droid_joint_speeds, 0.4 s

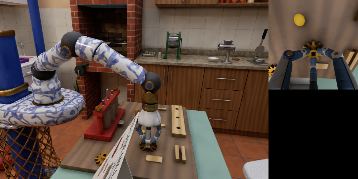R joints 32 58 29 65 -28 63 24, 628 -176 45, 0 0 -100, 90 -44 0, 22, tips 0 -19 146, 17 10 146, -16 10 146. Torso joints 526. Base. Camera 688 -783 496, -18 92 -35, 98 20 1

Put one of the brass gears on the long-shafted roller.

[0.20, -0.41, 0.27, 0.36, -0.03, 0.14, -0.56, 0.95, 0.000, 0.003, -0.002, -0.004, -0.003, -0.003, 0.005, -0.004, -0.004, -0.003, 0.000, 0.000, 0.000]
